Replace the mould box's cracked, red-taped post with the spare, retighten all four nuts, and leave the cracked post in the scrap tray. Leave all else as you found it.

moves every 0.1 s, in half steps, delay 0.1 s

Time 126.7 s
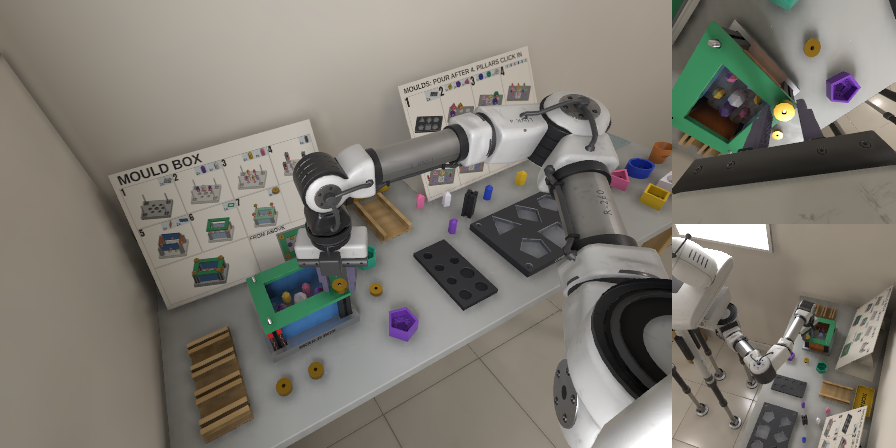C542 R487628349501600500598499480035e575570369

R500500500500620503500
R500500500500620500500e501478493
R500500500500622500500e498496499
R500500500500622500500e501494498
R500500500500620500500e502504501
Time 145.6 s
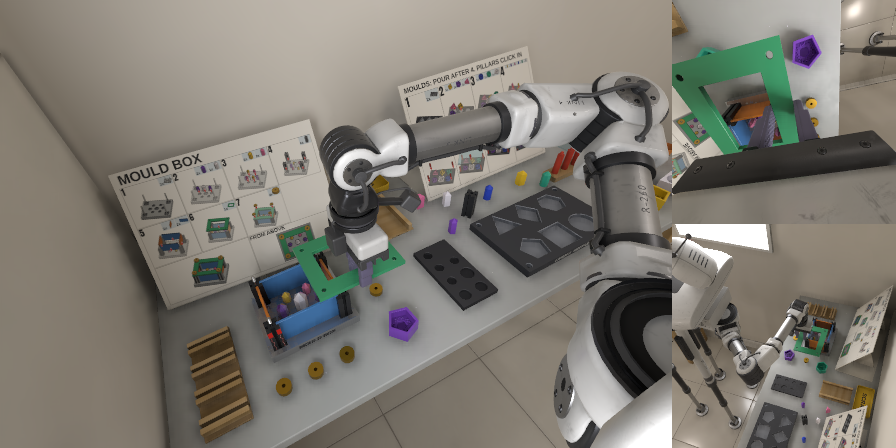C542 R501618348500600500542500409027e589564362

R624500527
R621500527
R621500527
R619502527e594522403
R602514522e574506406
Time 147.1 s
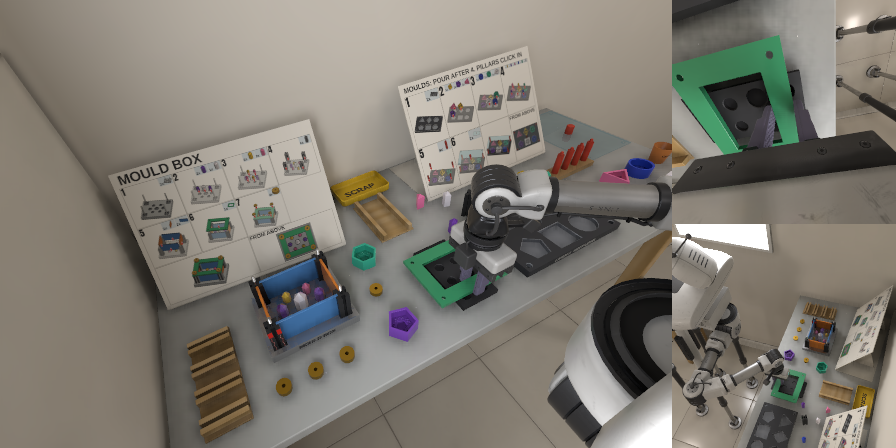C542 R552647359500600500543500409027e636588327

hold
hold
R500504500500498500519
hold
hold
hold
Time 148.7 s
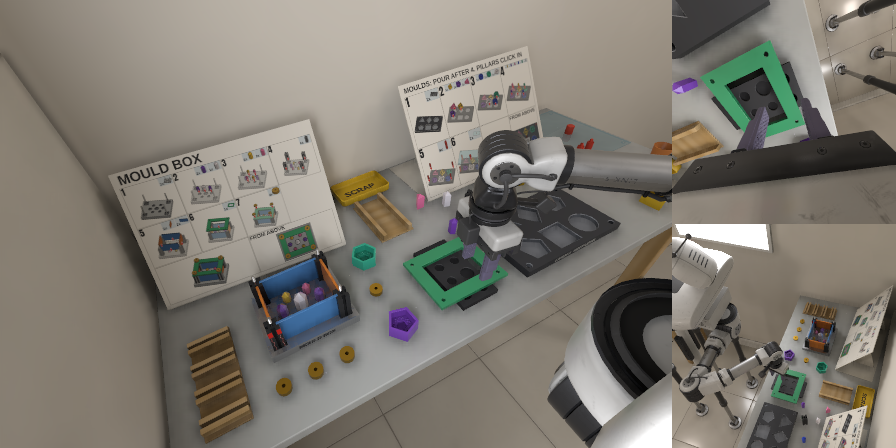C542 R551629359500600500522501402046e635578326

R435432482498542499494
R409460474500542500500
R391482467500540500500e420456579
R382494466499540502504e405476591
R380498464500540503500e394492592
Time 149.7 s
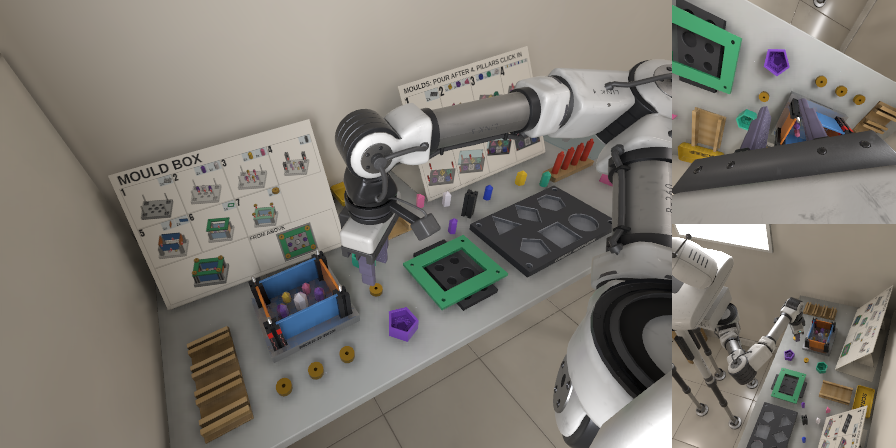C542 R500612344501600500450500414040e588559361

R383500464502538501500e365510529
R382498466500538503500e368508516
R390502469499538502500e382496501
R404504473502534501500e402486489
R429518480502530501500
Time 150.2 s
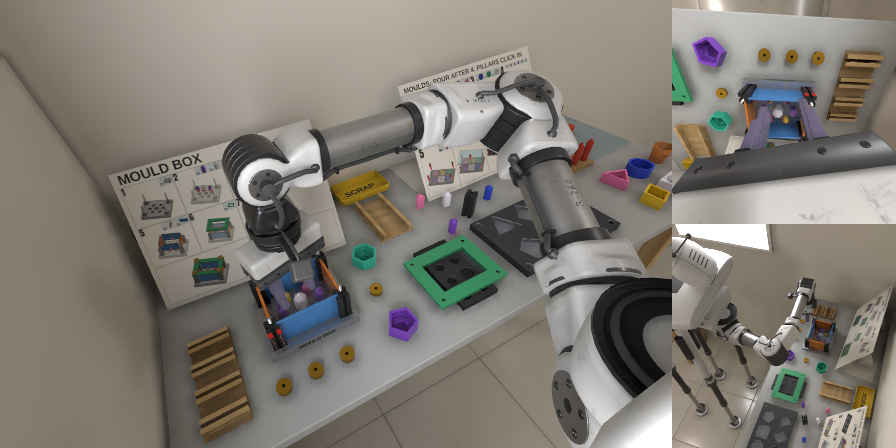C542 R469612335501600499422500437040e552560367

R457540489500528503500
R480550497499522502500
R496542499500514500500
R500524500502508501500
R502510501
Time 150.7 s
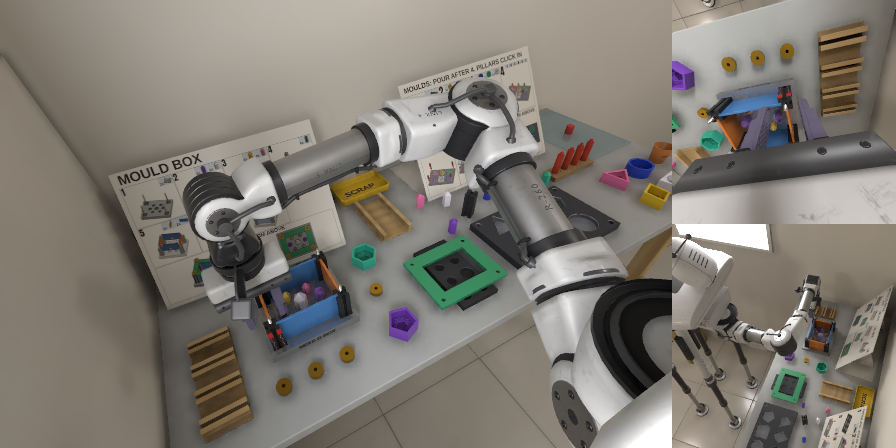C542 R458621332501600500410501456040e541561366

hold
hold
hold
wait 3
R500508500
R498520499
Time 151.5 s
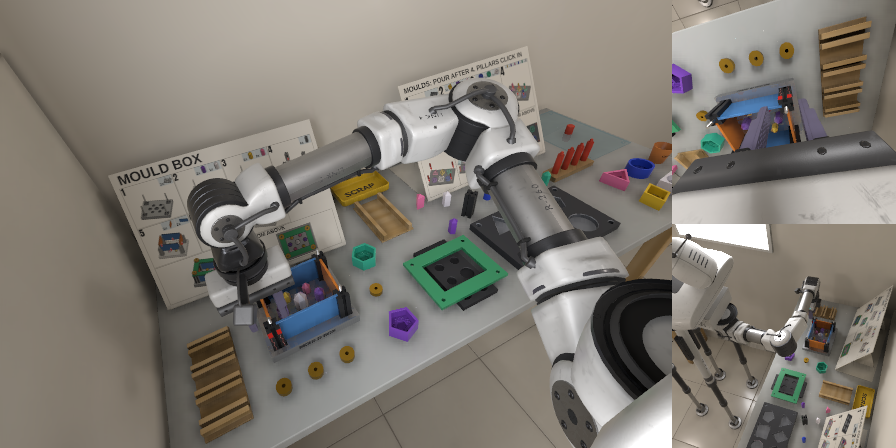C542 R458623332500600500410500457040e541561366

R498536499
R500544500
R500548500
R500544500
R500536500
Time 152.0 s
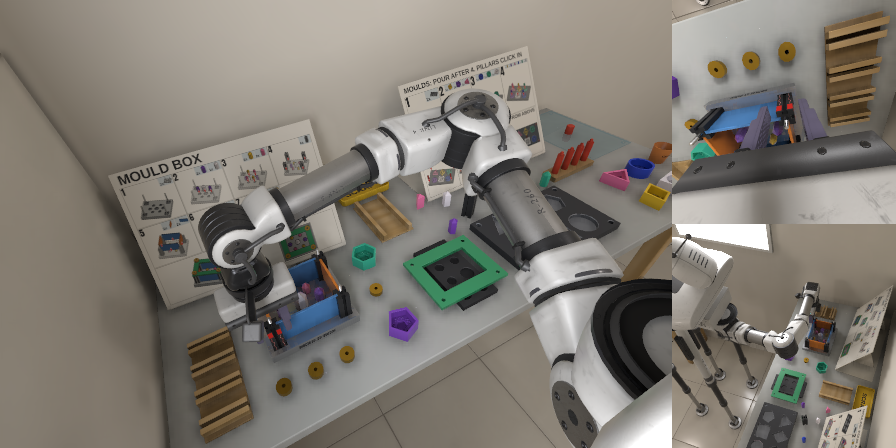C542 R458633332500600500410500457040e540565367

R500524500500500500460
R500512500
hold
hold
hold
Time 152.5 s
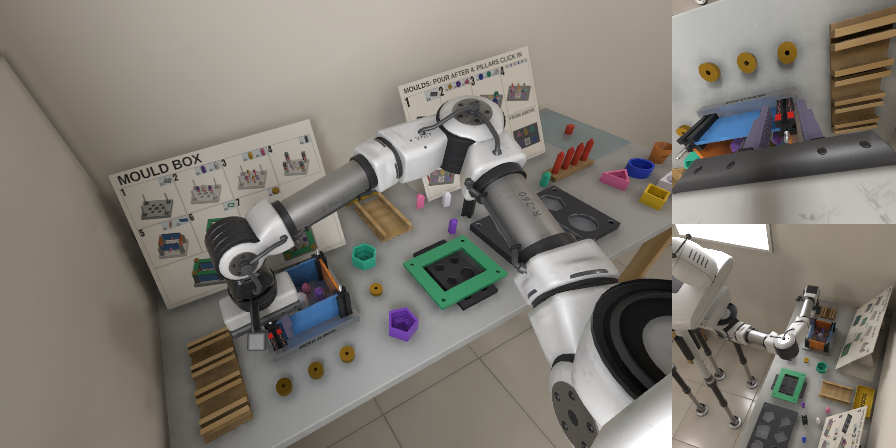C542 R458638332500600500410500457027e539567368

hold
hold
hold
R500488500
R500472500
R500454500
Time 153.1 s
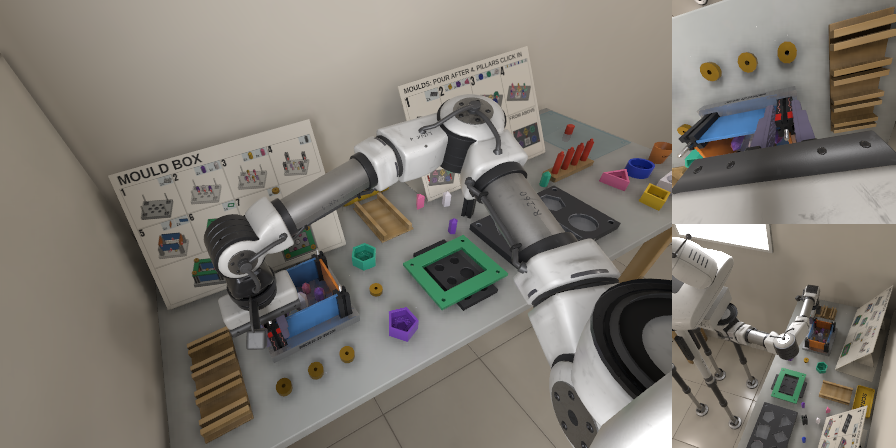C542 R458636332500600500410500457023e540567368

R500442500
R500436500
R500438500e504482495
R500440500e499504502
R500444500e498510503
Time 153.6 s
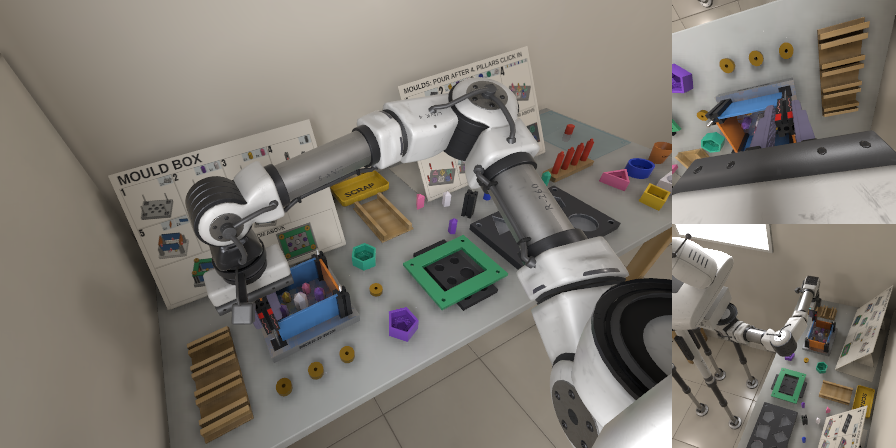C542 R458620332500600500410500457023e541561366

R503450502500496500500e500502500
R508458509500488500500e508494499
R521472529500482500500
R536484551500478500500
R556494575500470500500e573510511
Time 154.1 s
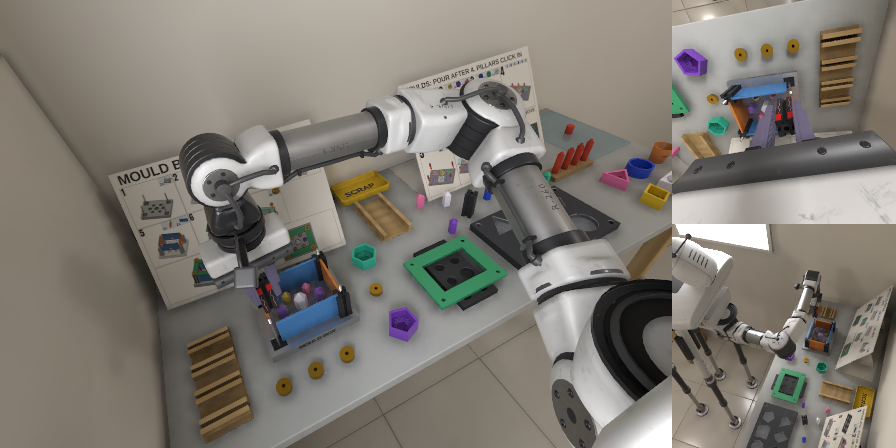C542 R461609336500600500414500448023e543562367

R569498590500464500500e589512509
R574500599498462499500
R575500602501462498500
R575502602501462498500
R576500601501462498500e577514492
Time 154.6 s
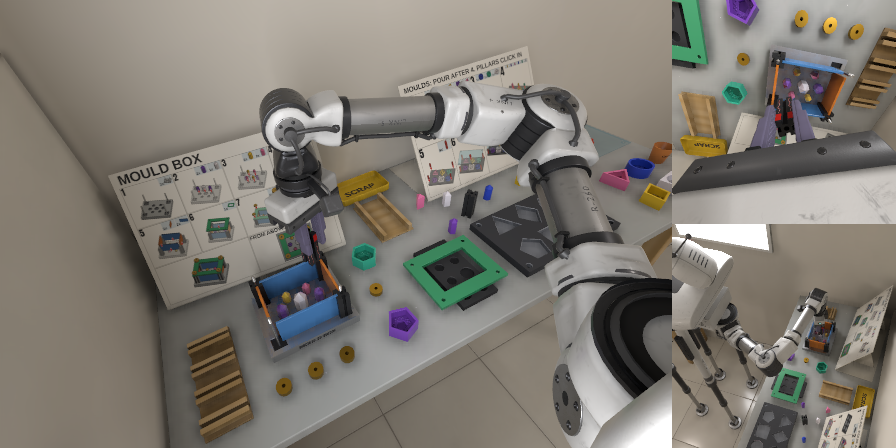C542 R480609361500600500436500423023e566567369

R576500601500462500500e576488481
R576500601500462500500e567488479
R575500602500462500500e555506485
R572500603501460498500e541512489
R567504606501460498500e531494486
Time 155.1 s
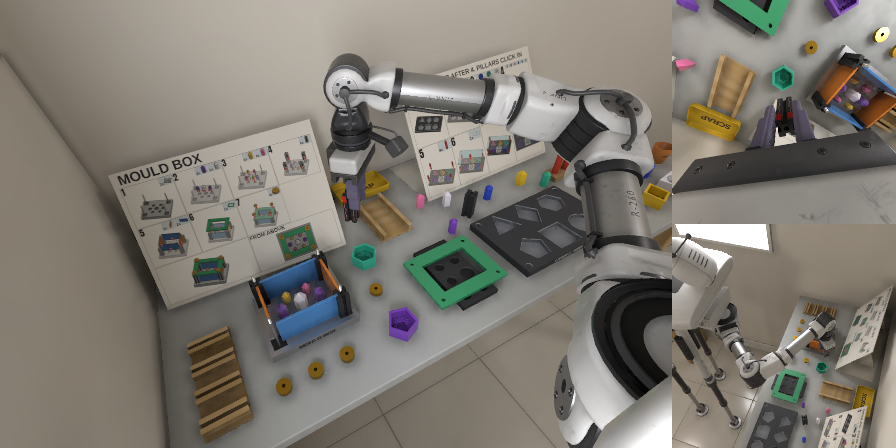C542 R501609388500600499467499406023e584568366

R559508610502460501500e515496494
R541514616502458501500
R523524620503458500500
R504532621501460498500
R491534621502460501500
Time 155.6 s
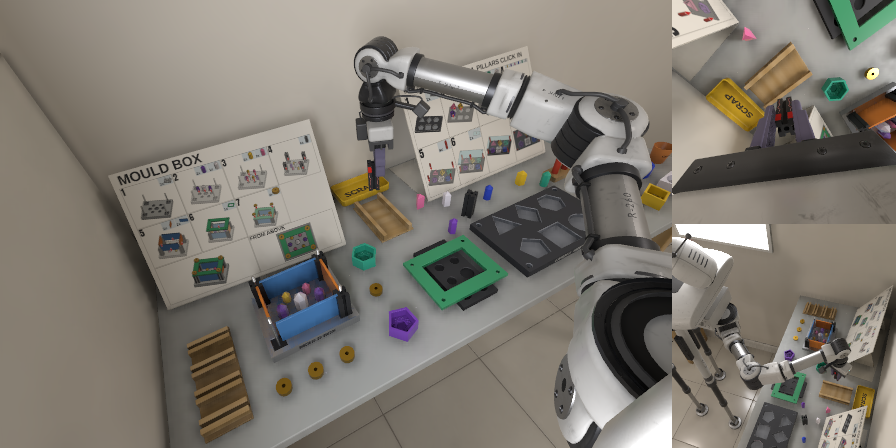C542 R513613419500600499504499400023e585571366

R484536617502460501500
R482540610503464500500
R482550585503472500500
R487558556503482500500
R492550527503492500500
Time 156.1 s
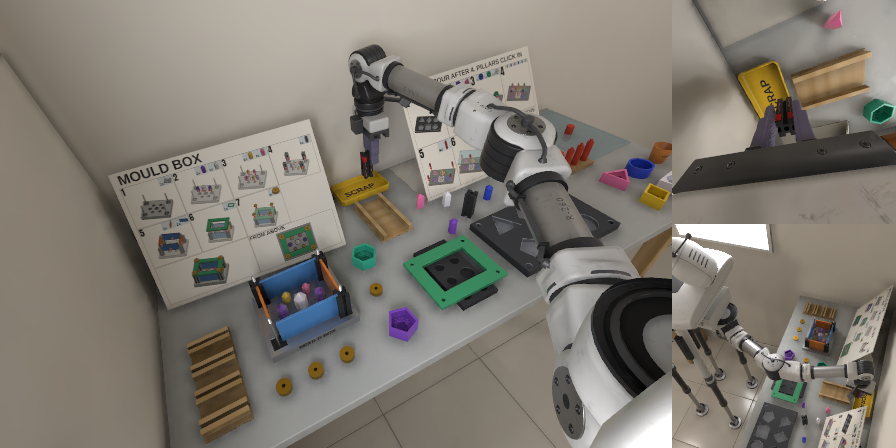C542 R510625446500600499534499406023e561577372

R494536511
R496518502
hold
R498500499
hold
hold
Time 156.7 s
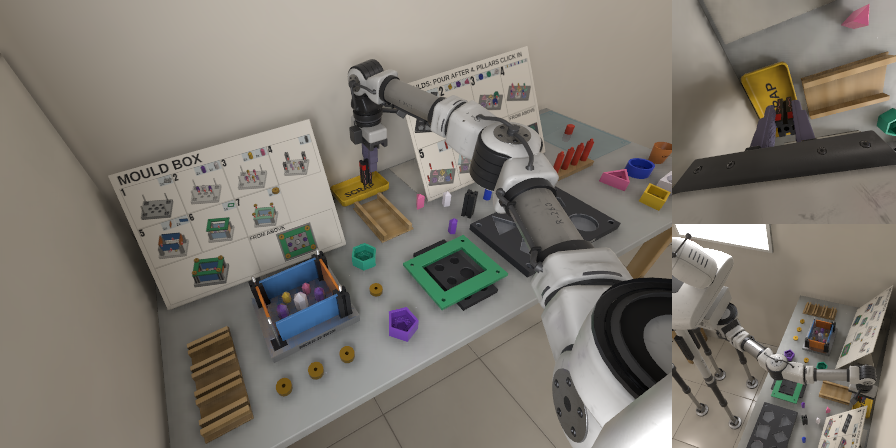C542 R510631448500600500536500407023e558582373

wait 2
R500508500
R500518500
R500526500
R500530500
R500528500
R500522500
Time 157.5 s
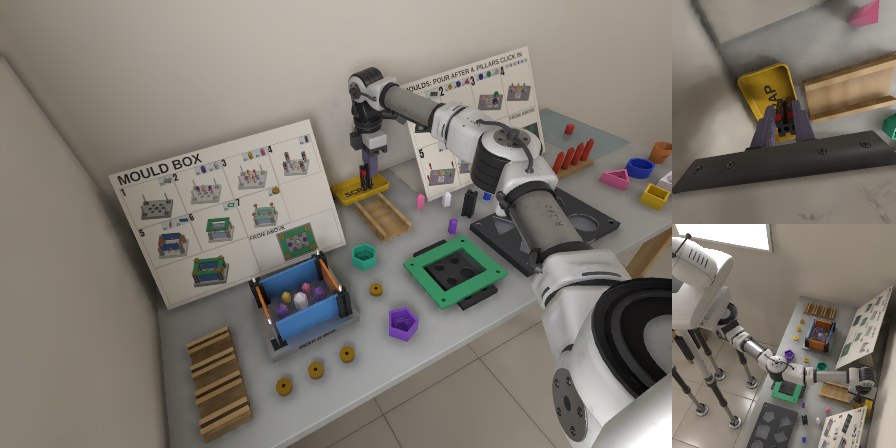C542 R510636448500600500536500407023e559584373

R500516500
R500512500
R500508500
hold
R500504500500498500500
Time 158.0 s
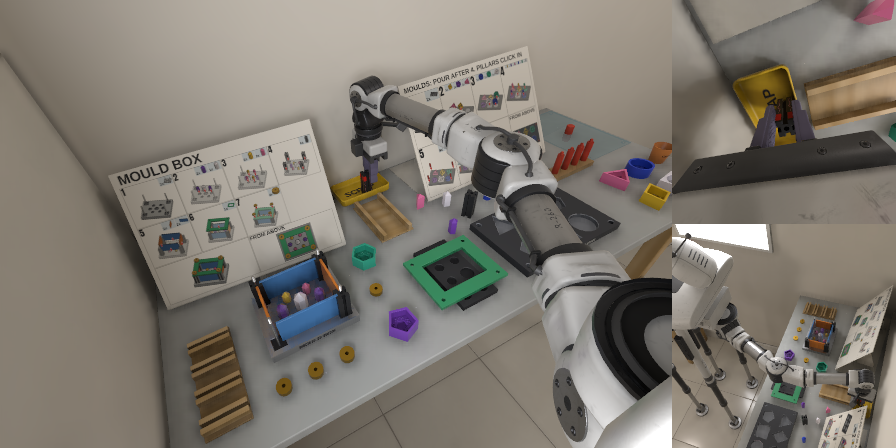C542 R510640448500600500536500407023e559586373

hold
hold
R500504500500500500519
hold
hold
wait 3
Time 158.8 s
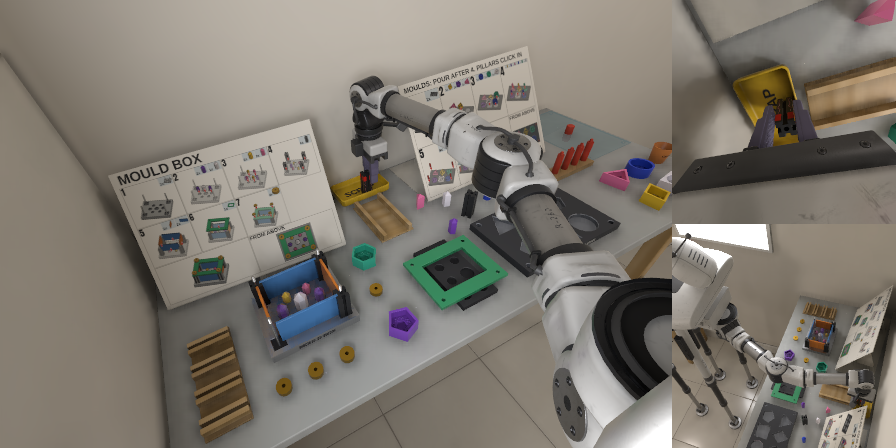C542 R510640448500600500536500407034e559586373

R500498500
R500488500
R498472499
R498448499
R501426498
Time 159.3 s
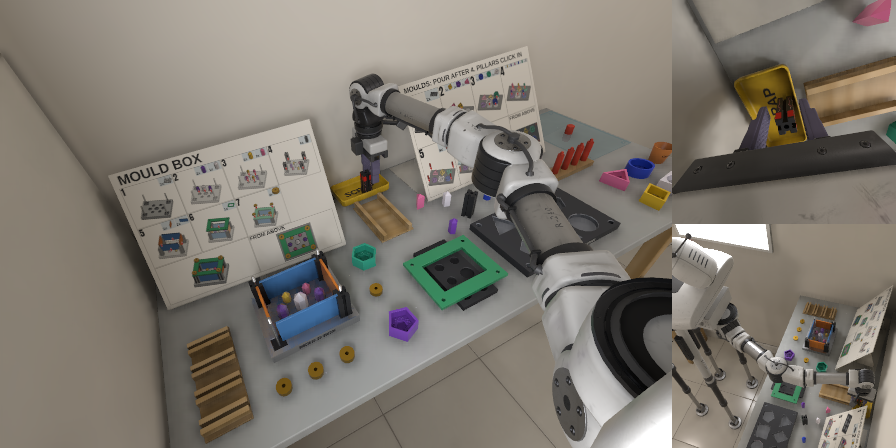C542 R510638448500600500536500407042e559585373

R505416491500504500500
R512418479500508500500
R527442455500516500500
R542468434498526499500
R557488415498534499500
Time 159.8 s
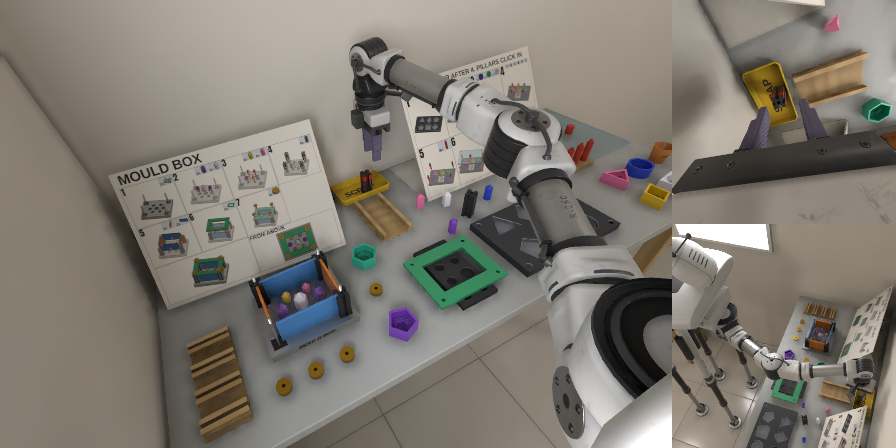C542 R512618443500600500530500405042e565575371

R567498408500538500500
R584500413499542502500
R597500426497544500500
R608502447497542500500
R614502465497542500500
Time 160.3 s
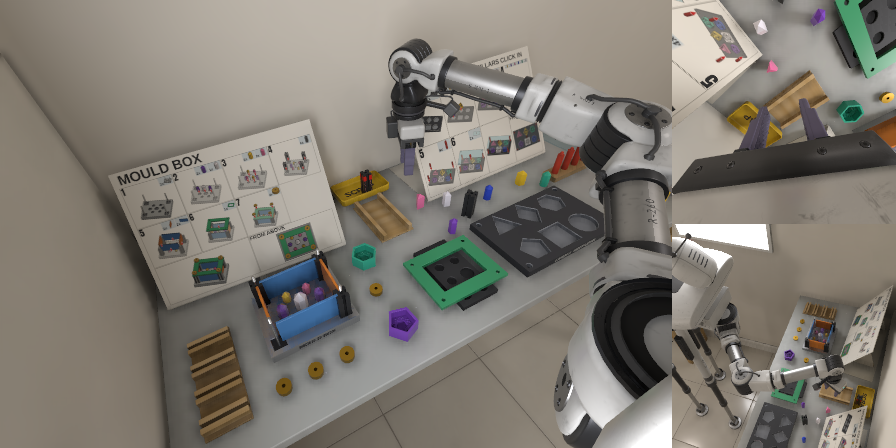C542 R532617421500600501495501400042e598573361

R620502477497540500500
R618502486498538499500
R603508492500536500500e557514453
R581520495500532500500e544520463
R551542497498528499500e529522477
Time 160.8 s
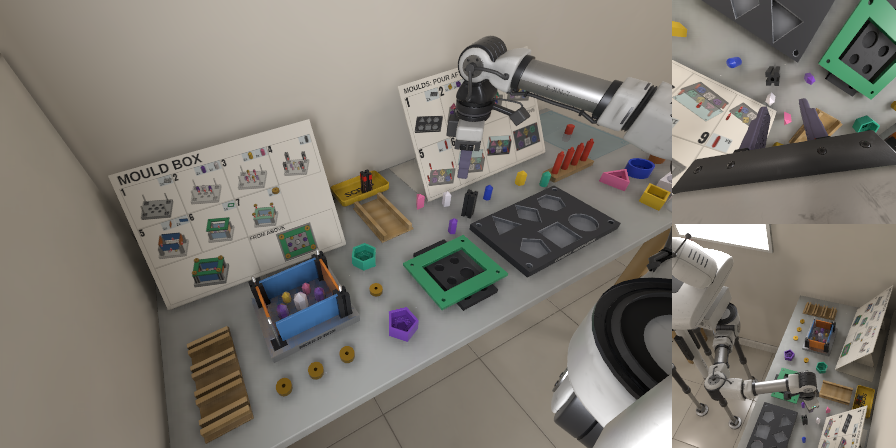C542 R562617415500600501460500408042e618574347

R527556498498526499500e517524488
R510550500500520500500e509520495
R503534500500512500500
R500516500
R500506500500502500500
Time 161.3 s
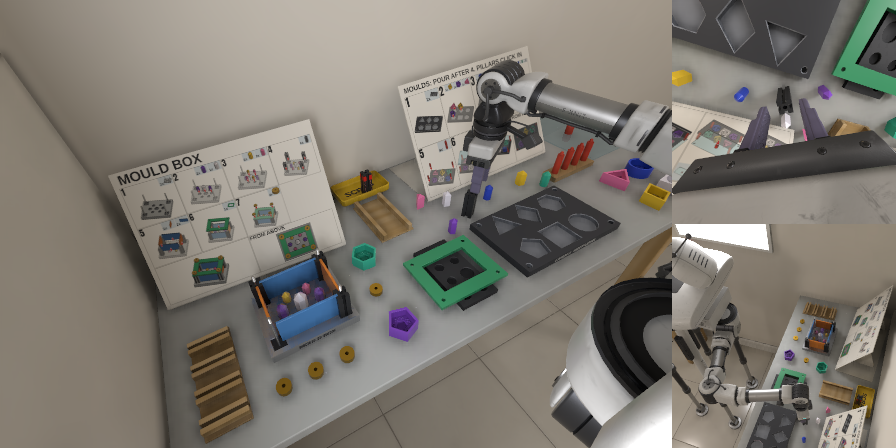C542 R569629414500600500442500418042e623579343

hold
hold
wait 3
R500508500
R503516500
R504522498
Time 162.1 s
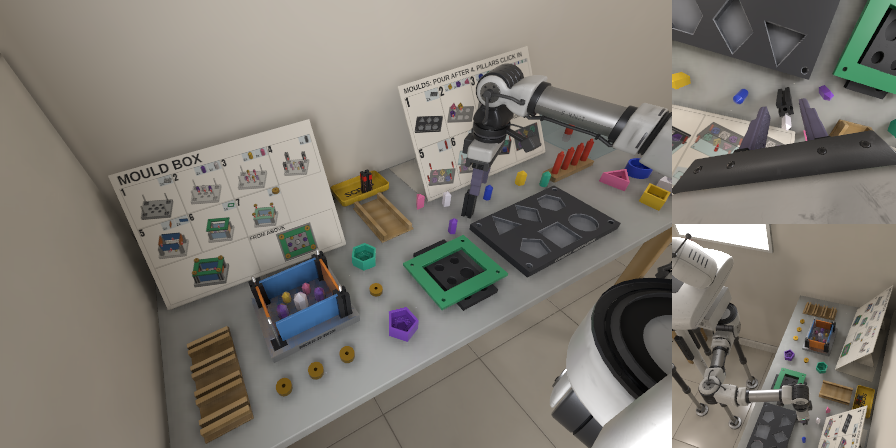C542 R569630414500600500441500419042e623580343

R504526498
R502532501
R502536501
R500532500
R500524500500500500460
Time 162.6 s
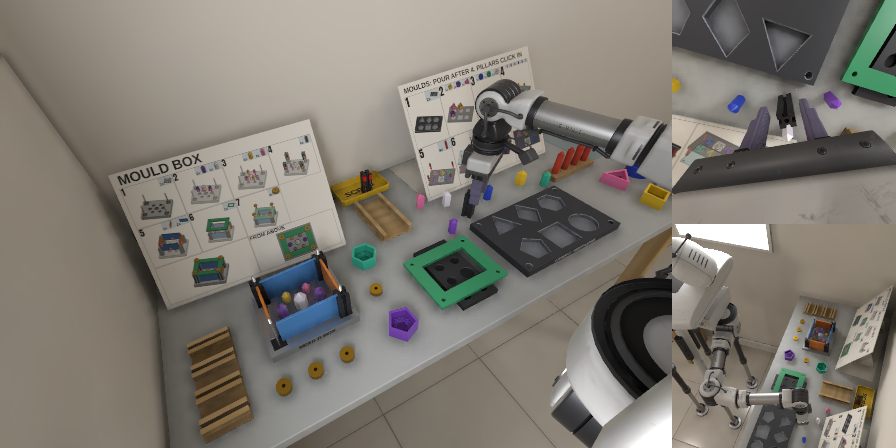C542 R570637414500600500441500419042e624583343

R500512500500500500460
R500502500500500500460
hold
hold
hold
hold
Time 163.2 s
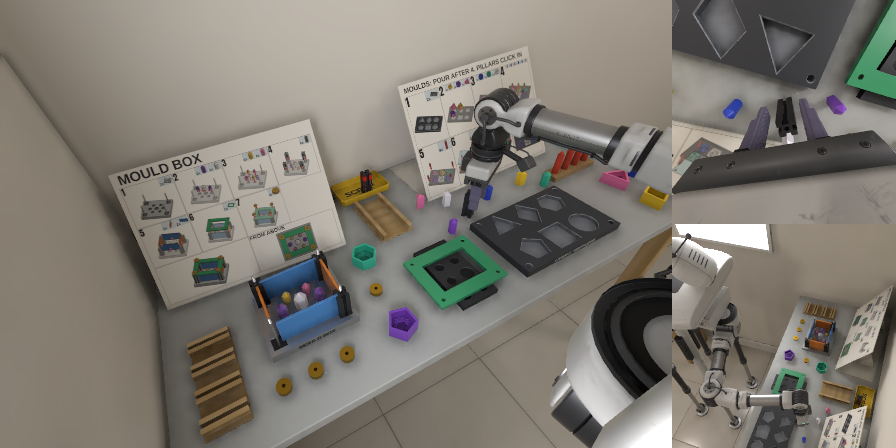C542 R570641414500600500441500419042e624585343

R500500500500500500464
hold
hold
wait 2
R500488500
R500472500
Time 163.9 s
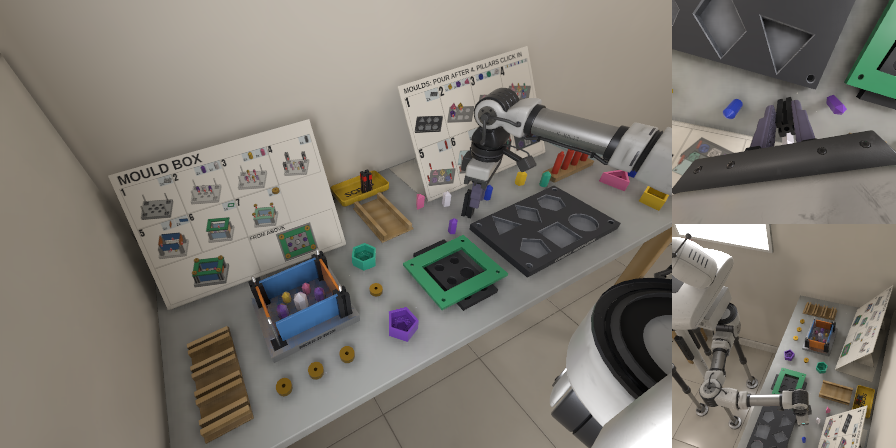C542 R570641414500600500441500419023e624585343

R500456500
R498444499500502500500
R500424500500506500500
R497410498500508500500
R486406489500508500500
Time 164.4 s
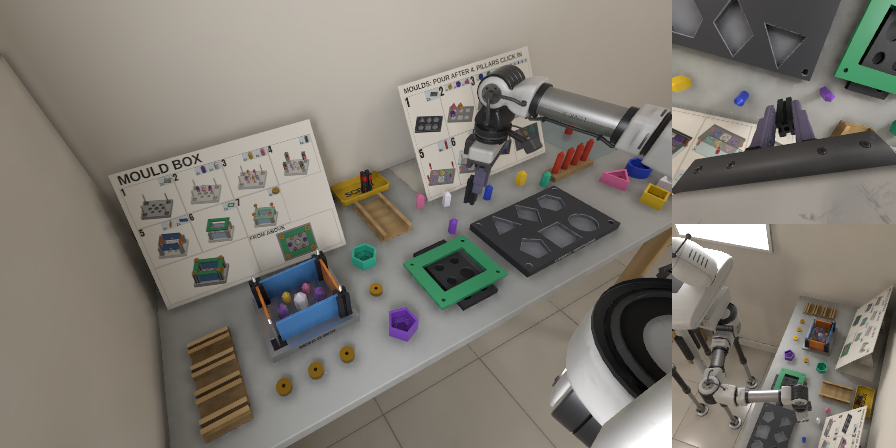C542 R570628414500600500440500420023e623578342

R469416478500510500500
R445442459500512500500
R423470442498512499500
R408488433500512500500
R400498426499510502500
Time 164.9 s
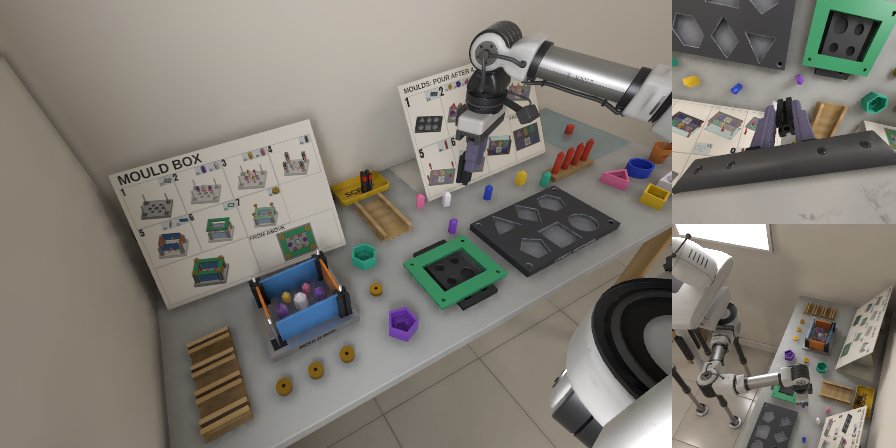C542 R559609406500600500432501427023e620567343

R400502424499510502500
R400502424499512502500
R398502422500512500500
R397502424500510500500e448480533
R399500425499510502500
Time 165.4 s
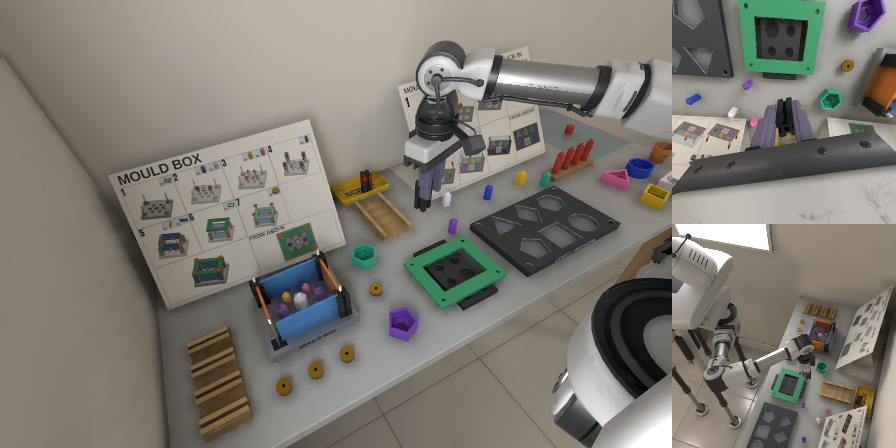C542 R532609386500600500425501434023e612561347

R399500425499512502500e435496543
R399500425499512502500e426506549
R397502424499510502500e415494543
R398502422500510500500e408504545
R400500424500512500500e398506542
